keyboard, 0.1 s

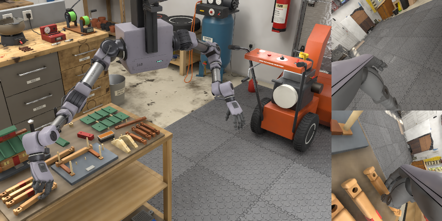R -530 977 1032, -35 88 -33, 82 12 -56, 12, tips 15 35 123, 22 62 125, 5 61 125, -11 40 62, -27 38 57. L 403 1086 1757, 0 100 0, -42 0 91, 96, tips 15 12 123, 26 -105 124, 5 -106 125, -16 -106 122, -40 -102 103. Base. Camera 1755, 0 49 87, 100 1 0

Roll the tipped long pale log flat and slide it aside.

R> d8 r1 w1 e2 x12 ring 0 0 -1
